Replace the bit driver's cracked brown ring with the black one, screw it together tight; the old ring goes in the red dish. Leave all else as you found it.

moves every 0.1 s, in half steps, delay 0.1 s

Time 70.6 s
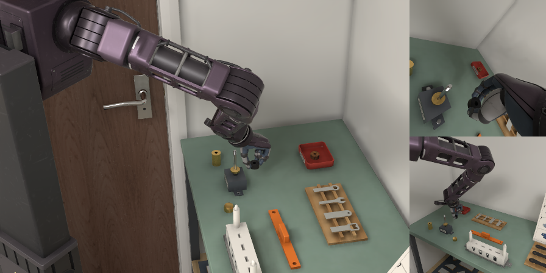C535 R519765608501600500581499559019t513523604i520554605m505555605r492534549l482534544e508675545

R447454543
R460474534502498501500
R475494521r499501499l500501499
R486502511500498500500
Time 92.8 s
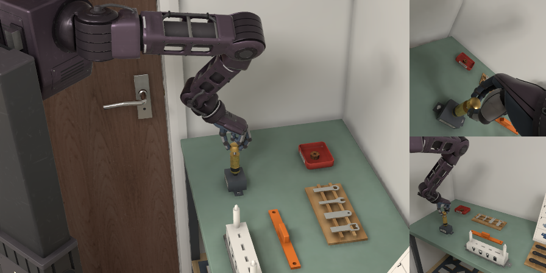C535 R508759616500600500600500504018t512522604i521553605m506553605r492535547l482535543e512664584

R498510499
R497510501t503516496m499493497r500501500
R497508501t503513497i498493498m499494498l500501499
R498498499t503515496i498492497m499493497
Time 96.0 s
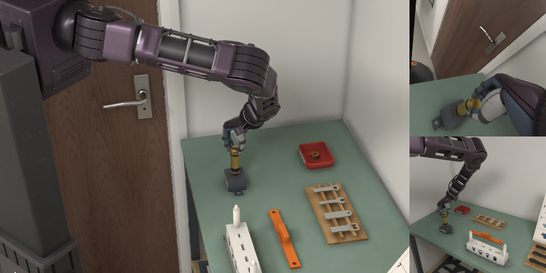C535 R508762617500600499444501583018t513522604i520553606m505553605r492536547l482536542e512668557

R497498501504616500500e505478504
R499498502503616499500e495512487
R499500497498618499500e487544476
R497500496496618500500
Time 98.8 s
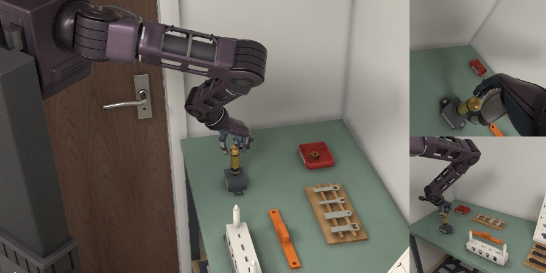C535 R508762617499600499590501544033t513517605i520562606m505562605r492534554l481534549e512671564

R500498500503380499500
R499498502503382499500
R499498502502382501500
R500498500500382500500
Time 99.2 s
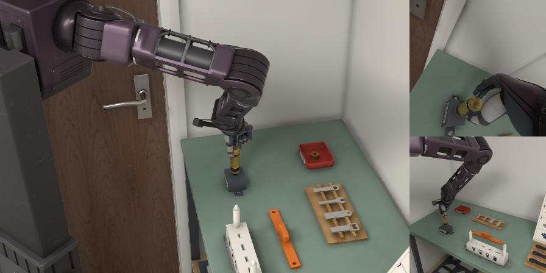C535 R508762616500600500523500597033t513517605i520562606m505562605r492534555l482533550e512667552

R502496501500382500500e509490551
R501496503500382500500e502520543
R501500498497382501500
R500502496497382501500
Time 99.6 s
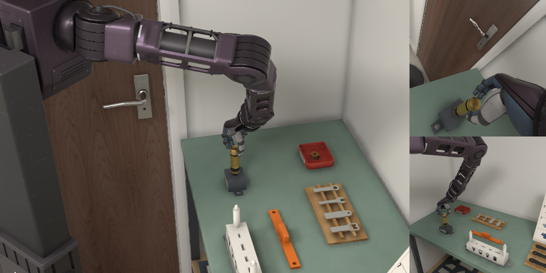C535 R508761617500600501440499580033t513517605i520562606m505562605r492534555l482533550e513665561

R498498499498384499500
R496498503498382499500
R496498503500382500500
R496498503500382500500
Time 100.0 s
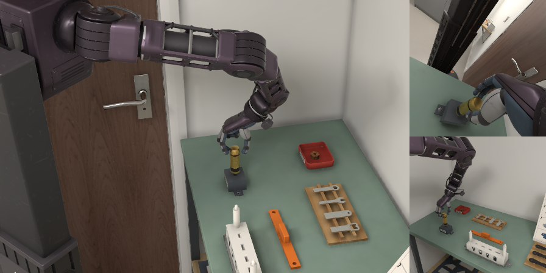C535 R509762616500600500400500506033t513517605i520562606m505562605r492534555l482533550e512670577

R497498501500382500500
R497498501498384499500
R496498503498382499500
R496498503500380500500
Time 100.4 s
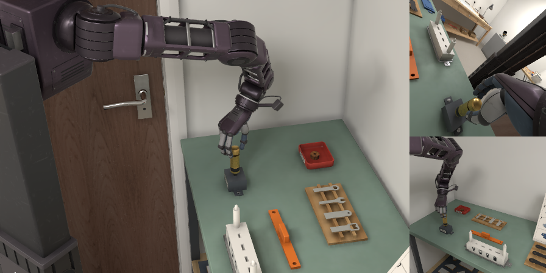C535 R509762616500600500430500429033t513517605i520562606m505562605r492534555l482533550e508670592

R496498503500384500500e489472543
R497498501501382498500
R497498501500382500500e496474518
R496500500500382500500
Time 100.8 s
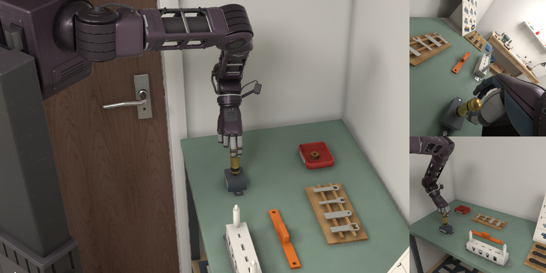C535 R509762616500600500511500401033t513517605i520562606m505562605r492534555l482533550e506665601

R497500501501384498500e506488492
R497500501500382500500e515500467
R497498501500382500500t500506500i500494500m500495500e524510439
R497498501503382499500e527510422
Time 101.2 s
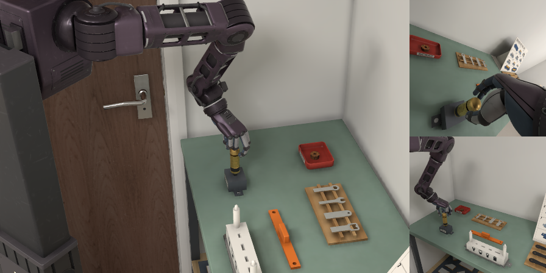C535 R509762616499600499583500444033t513517605i520562606m505562605r492534555l482533550e507662599

R497498501503410499500i500493500e521508431
R498498499501456498500t499500500i500493500m500495500
R497498501501488498500i500493499m500495500
Ri500499499
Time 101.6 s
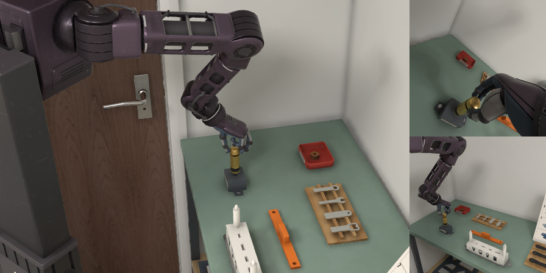C535 R508762616500600500600500504022t513521605i520555606m505556605r492534555l482533550e511664587

Rm500495500
R500500500500524500500t501508498i499496499m500499499e500514491
R500500500500568500500t502513497i499492498m500497498r500500498l500500498
R498500499500602500500t502510498i499494499m500498498
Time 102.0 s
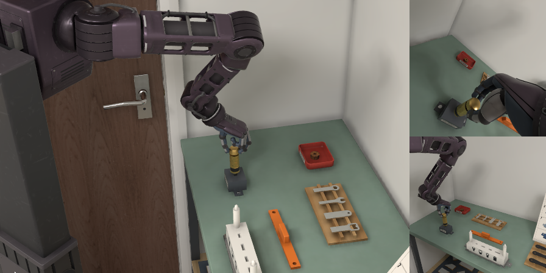C535 R509762617500600500600500499021t512520605i520554605m505553606r492534555l482533550e511665586

R497500501500616500500t502509498i499494499m500496499r500500498e483506550
R498500499500616500500t503511498i499493499m500496499r500500498l501500498e483492556
R498500499500616500500t503512497i498492498m500495498r500500498e485492546
R500500500500618500500t504514497r500500498l501501498
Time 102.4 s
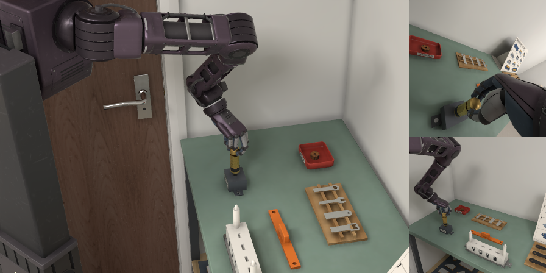C535 R509762616500600500569500428019t511521604i521553606m505553605r492534553l482533548e508667594

R500500500500618500500t504515496i498491497m499494497r500500498l500500498e495514506
R500500500500616500500t504516496r500500498e497510501
R499500502500616500500r500500498l500500498
R500500500500616500500m500494498r500500498
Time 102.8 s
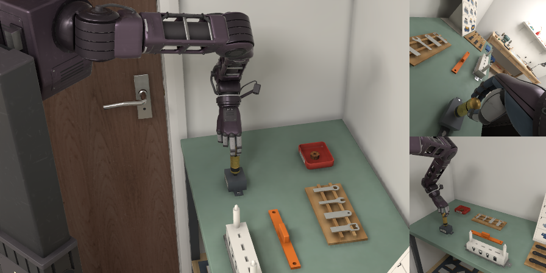C535 R508762616500600500490500401019t511521604i520552606m505553605r492534550l482533545e507669597

R501500498500618500500i498490497
R501500498501616498500
R499500497501616498500t504515496r500501499l500501499
R499500497500616500500
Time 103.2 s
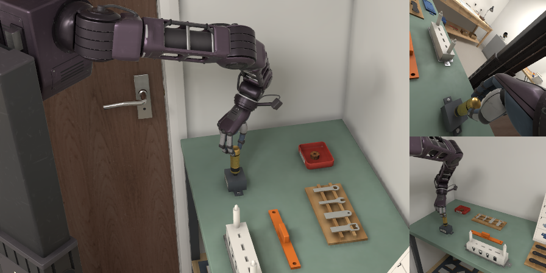C535 R508762616500600500418500443018t512522604i520553606m505553605r492534549l482533544e509673588

R499500497500618500500
R499500497501616498500
R499500497501618498500i498489496r499501499l500501500
R499500497501618498500
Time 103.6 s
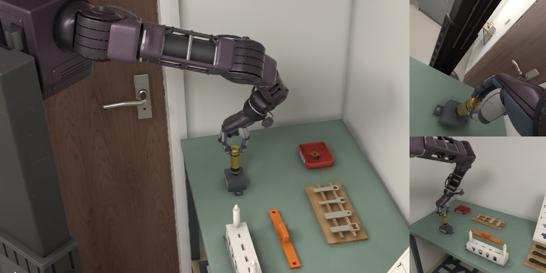C535 R508762617500600499403500525018t512522604i520553606m505553605r492535548l482534543e512672571

R499500497501618498500
R499500497501616498500
R498500499501616498500
R497498501503618499500e508462506
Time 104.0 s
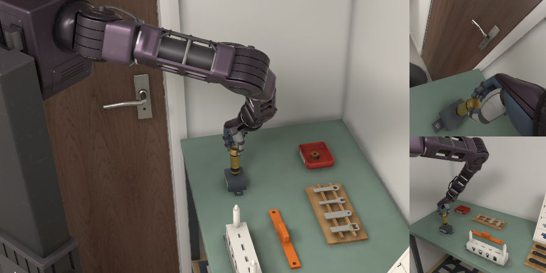C535 R508762617500600499456500590018t512522604i521553606m505553605r491536547l482535543e512668555

R497498501503618499500e502490501
R498500499498616499500e491530482
R497500496498616499500e484554482
R497500496498616499500
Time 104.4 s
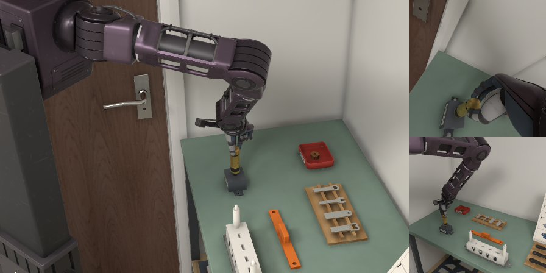C535 R509762617499600501540499591018t512521605i520552605m505552605r491536547l482535543e512666555

R496500498498618499500
R496500498498604499500e494540550
R496500498498580499500
R496500500498558499500e498516543
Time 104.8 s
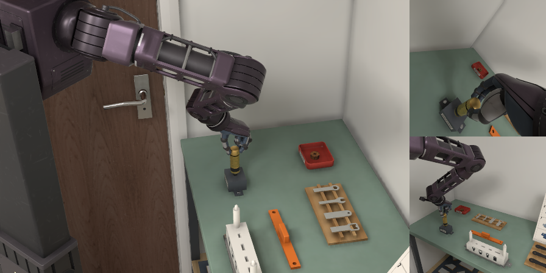C535 R509762617499600501595501532018t512521605i520552605m505552605r491536547l482535543e510677560

R493500501498552499500e507482574
R496500500498554499500e510456602
R499500502498574499500e500454613
R499500502498596499500t503512497i498491497m500496498e489468603
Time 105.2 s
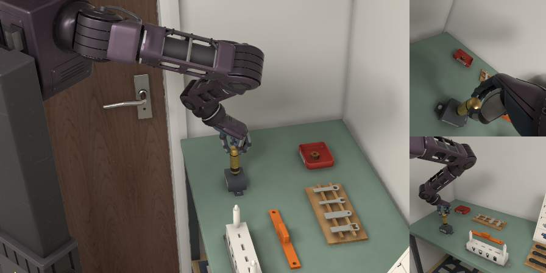C535 R508762616499600500600501490018t513522604i521553606m505553605r491536547l482535543e511674575

R497498501499578497500t501505499i499497499m500498499e488482567
R497498501498544499500t500499500i500501500m500501500
Rt500497500i500503500m500503500
R498500499500504500500t501495500i500505500m500505500
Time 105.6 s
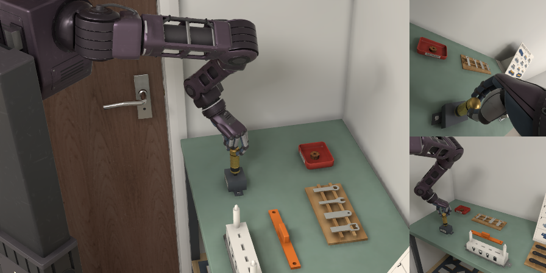C535 R508762617500600500581500442020t512521605i520554606m505554605r491536547l482535543e509670590

Rt501494500i500509500m500508500r500498502l500500502
R497498501t500497500i500507500m500506500r500499505l500498504
Rt500499500i499504500m500503500r500498505l500499503
R497498501500494500500t500501500i499500500r500500503l501498504
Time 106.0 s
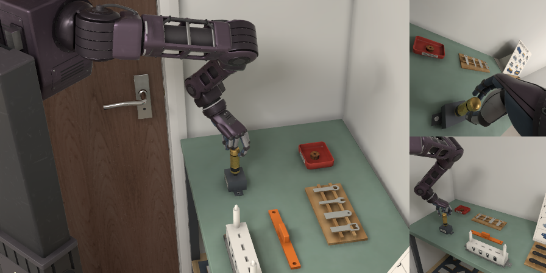C535 R509762617500600500580500440033t513516605i521561606m505561605r491534549l482535545e509670590

R498500499500456500500r500500502l501499503e505488494
R498500499500410500500t500501500r500500502e513486468
R496500498500388500500e518504420
R496498498500384500500r500500502l500500501e514520381
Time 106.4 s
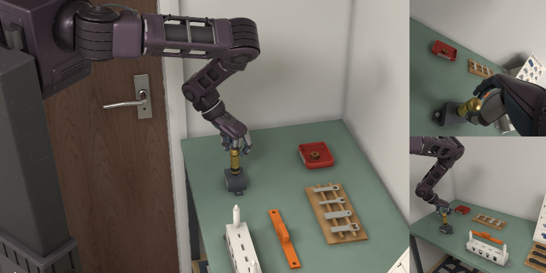C535 R509762617499600500595500469033t513516605i520562606m505562605r491534553l482533549e510668587

R496498498502382501500l500500501e506518364
R496498498503380499500e497508364
R498498499503380499500e491498383
R500498500503382499500e492486419
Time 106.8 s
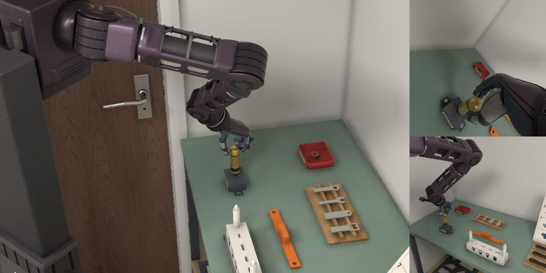C535 R508762617499600499585501552032t513517605i520562606m505562605r491534555l482533550e512671562

R500498500503380499500
R500498500502382501500
R499498502502382501500
R501498503500382500500
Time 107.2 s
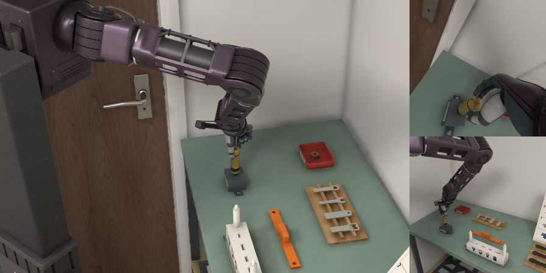C535 R508762616500600500515500599032t513517605i520562606m505562605r491534555l482533550e512666552

R501496503500384500500e507502552
R500496500500382500500e499526539
R501502494498382499500
R500500496498382499500
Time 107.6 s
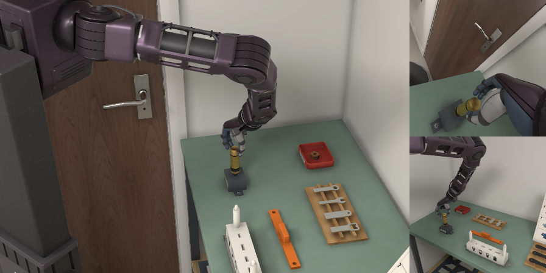C535 R508762617500600501434499575032t513517605i520562606m505562605r491534555l482533550e513666562

R499498502497382501500
R498498504498384499500
R496498503500382500500
R496498503500382500500
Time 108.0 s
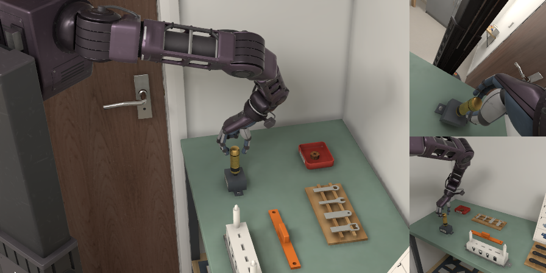C535 R509762616500600500400500498032t513517605i520562606m505562605r491534555l482533550e512671579

R496498503498380499500
R498498504498382499500
R496498503500382500500
R496498503500382500500e488472545
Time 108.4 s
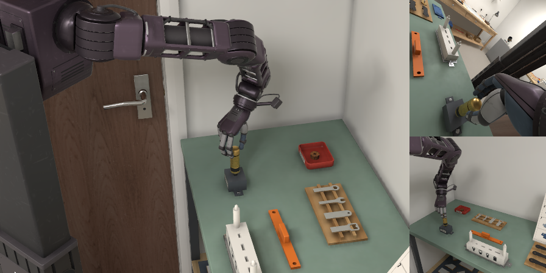C535 R509762616500600500437500422032t513517605i520562606m505562605r491534555l482533550e508671594

R497498501500384500500
R497498501500382500500
R496500500500382500500
R496500500501382498500e502484501
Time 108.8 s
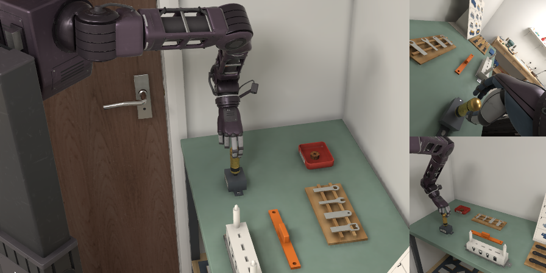C535 R509762616499600500519500402032t513517605i520562606m505562605r491534555l482533550e506665601

R497498501501384498500e511492481
R497498501500382500500t500505500i500494500m500496500
R497500501500384500500
R497498501503390499500t500505500i500494500m500496500
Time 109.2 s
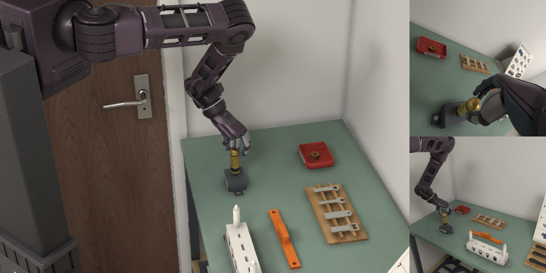C535 R509762616499600499588500453031t513517605i520561606m505561605r491534555l482533550e508662599

R497498501503428499500t500505500i500493499m500496500
R498498499501470498500t499500500i500495500m500496501
Rt500499500i500499500m500496501
Rm500495500
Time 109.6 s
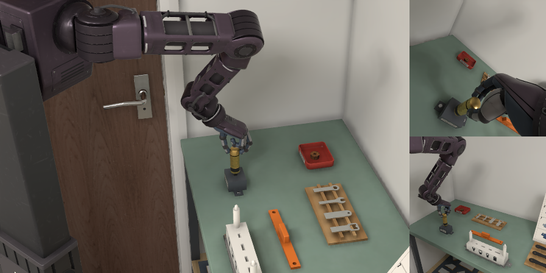C535 R508762616500600500600500505021t513521605i520555606m505556605r491534555l482533550e511664588

R499500502500504500500i500500499m500494499e501508489
R500500500502540501500t500507499i500494499m500497499e496522494
R500500500502586501500t501514497i499492498m500496498r500500498l500500498
R498500499500610500500t502519495i499490498m500495497l501500498e486520535
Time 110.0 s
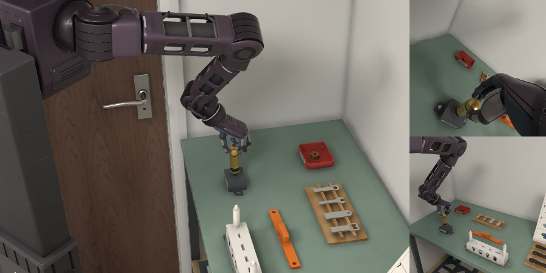C535 R509762616500600500600500494021t512519605i520554605m505552606r491534555l482533550e511666586

R496500500498616499500m500494497r500500497e483504551
R497500501498616499500m500493497l501501498e483494550
R499500502500618500500i498490497r500500498e486494540
R500498500500616500500t504517496r500500498l500500498
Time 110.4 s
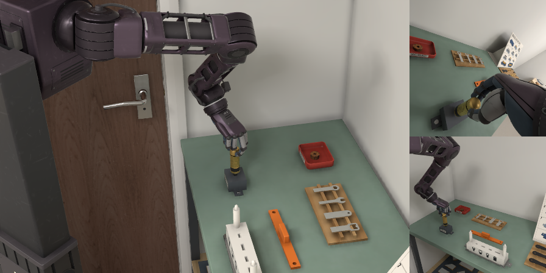C535 R509762616500600500562500422018t511522604i521553606m505553605r492534552l482533548e508667595

R500498500500618500500e496514498
R500500500500616500500r500500498l500500498e500514491
R500500500501616498500
R500500500501618498500t505517495r500501498l500501498
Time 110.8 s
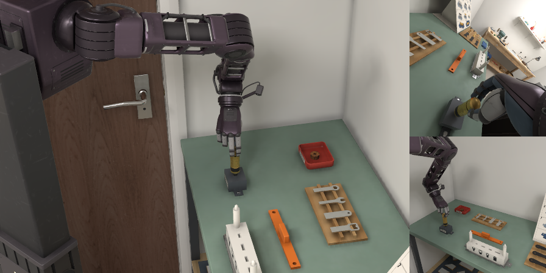C535 R508762616500600500482500402018t511522605i521552606m506553605r492534550l482533546e507670597

R501500498500616500500
R501500498500616500500
R499500497501616498500
R499500497501618498500t505516495i497489496m499492497r500501499l500501499
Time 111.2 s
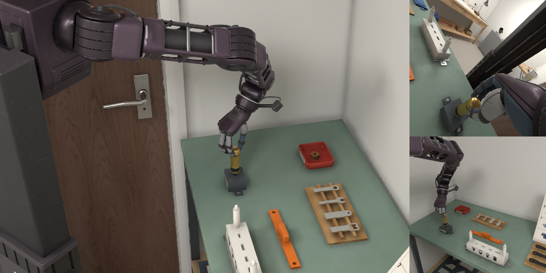C535 R508762616500600499413499450018t512522605i521553606m506553605r492534549l482534544e509673587

R499500497501618498500
R500500496501616498500
R500500496501616498500
R499500497501616498500
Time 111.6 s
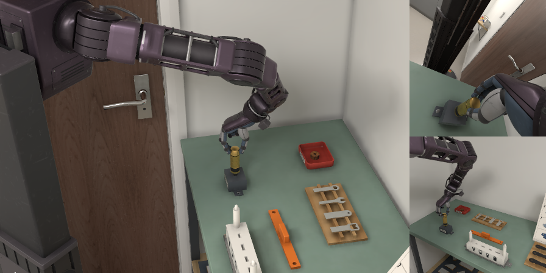C535 R508762617500600499406500534018t513522605i520553606m505552605r492535548l482535543e512672569

R499500497501618498500
R497500496501618498500
R496498500503616499500t502517495m500494497r500501499
R497498501504618500500e507472510
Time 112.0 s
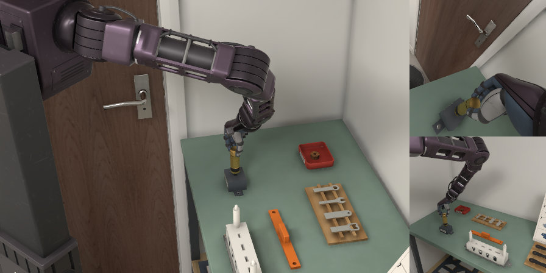C535 R508762617500600499464501593018t514522605i520553606m505552605r492535548l482535543e512667555

R498498499503618499500e497508492
R497500496496618498500e487544476
R496500494496618498500
R498500495498616499500
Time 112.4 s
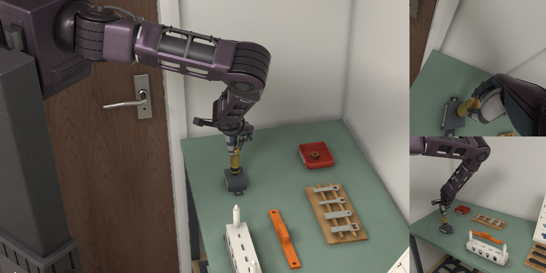C535 R509762617499600501548499588018t514522605i520553606m505552605r492536547l482535543e512668554

R498500499498614499500
R496500500498594499500
R496498500499570497500t502517495m500495498
R493500501498554499500e501502554
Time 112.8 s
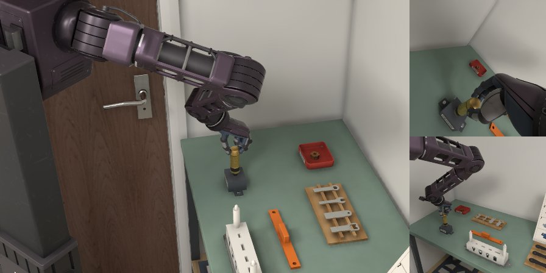C535 R509762617499600500596501528018t513522605i520553606m505552605r492536547l482535543e510678561

R493500501498550499500e510468587
R497500501498558499500e509450608
R500500500498582499500e498456614
R500498500498594499500t502510498i499492498m500496499e490466597
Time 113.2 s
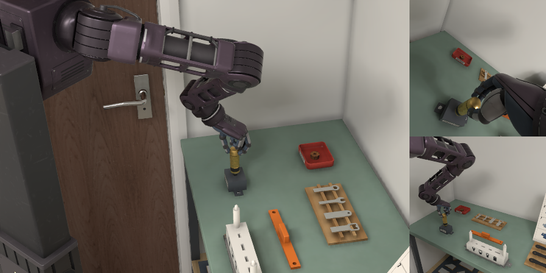C535 R508763617499600501599501487018t513522604i520553606m505553605r492536547l482535543e511674577

R499498502498568499500t500503500i500498500m500499500
R498498499498532499500t500499500i500502500m500502500e494496522
R498498499498512499500t501497500i500504500m500503500
Rt501494499i500509499m500507499r500500501l500500501
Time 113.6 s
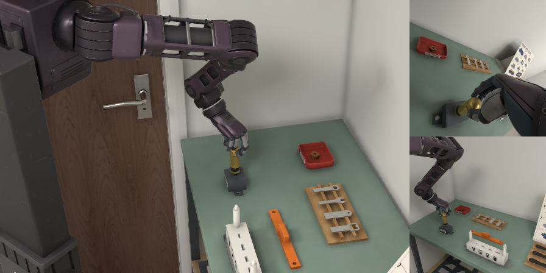C535 R508762617500600500581501441021t511521605i520554606m505554606r492536547l482535543e509670590

Rt501494500i499508499m500507500r500499504l501498502
Rt500498500i499505499r500499503l500499502
Ri500501500m500502500r500498505l501498504
Rr500500503l500499504
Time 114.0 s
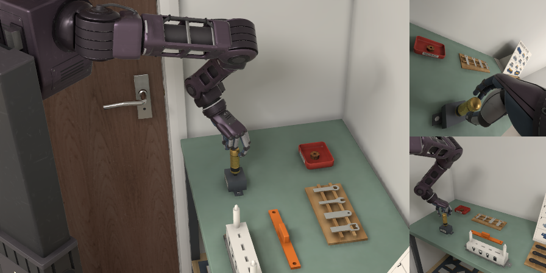C535 R509762617500600500580500440034t512515604i520562605m505562605r492535550l482534545e509670591

R499500497r500501503l500500502
Rr500500502l500500501
Rl500500501
R496498498
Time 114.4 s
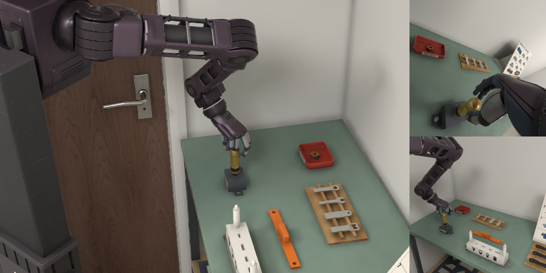C535 R509762616500600500580500441033t512517604i520562605m505562605r492535554l482533548e509670590

Rr500500501l500500501
R498498499500498500500r500500501l501500501
R497500501500466500500
R497500501500420500500r500499501
R496500498500390500500l500500501e517504426
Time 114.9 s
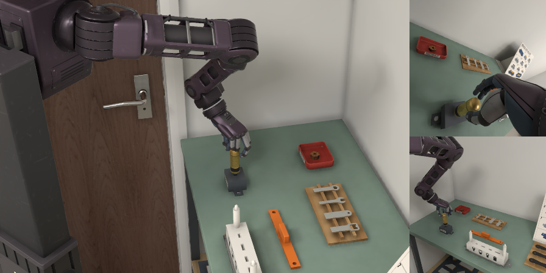C535 R509762616500600500586500449033t512517604i520562605m505562605r492534555l482533549e509669590

R496498498502382501500e517516382
R497498496502384501500e508518365
R496498498503382499500e497512364
R497498501503380499500e491502379
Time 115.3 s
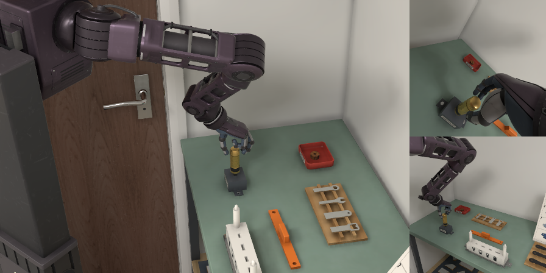C535 R508763616499600499596501528033t512517604i520562605m505562605r492534556l482533550e512671570

R500498500501382498500
R500498500501382498500
R499498502502382501500
R501498503501382503500
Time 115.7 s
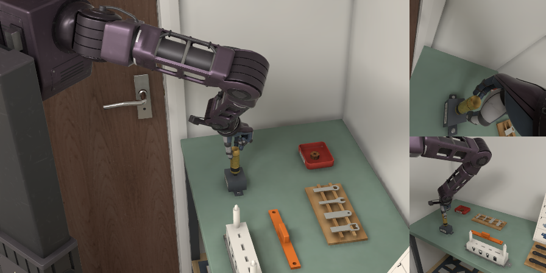C535 R508762616501600499540500592033t512517604i520562605m505562605r492534556l482533550e511668552

R502498501502382501500
R501498503500382500500e507500547
R499498502500382500500e501520549
R498500499497382501500e497532558
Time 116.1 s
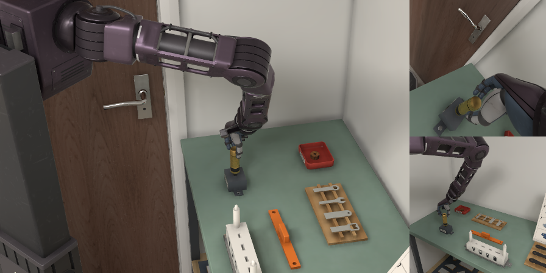C535 R508762616501600501455499589033t512517604i520562605m505562605r492534556l482533550e513665559

R498500499497382501500
R497498501498384499500
R496498503500384500500
R496498503498382499500
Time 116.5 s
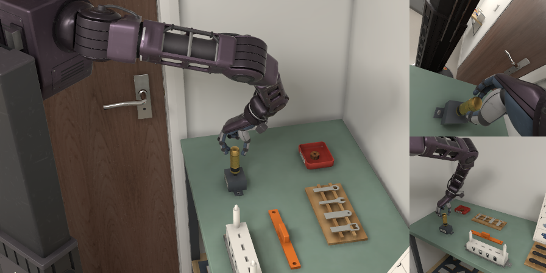C535 R508762616500600500403500523033t512517604i520562605m505562605r492534556l482533550e512670573

R497498501498382499500
R496498503498384499500
R496498503500382500500
R496498503500382500500
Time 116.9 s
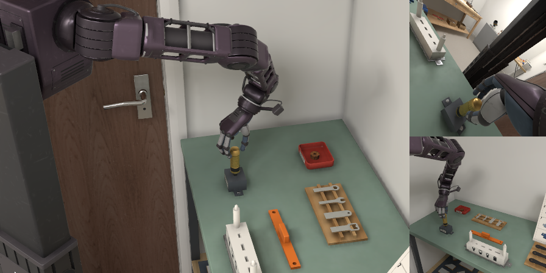C535 R509763616500600500419500441033t512517604i520562605m505562605r492534556l482533550e509672590

R496498500498382499500e488476550
R496498500498382499500
R497498501500382500500
R497498501500384500500
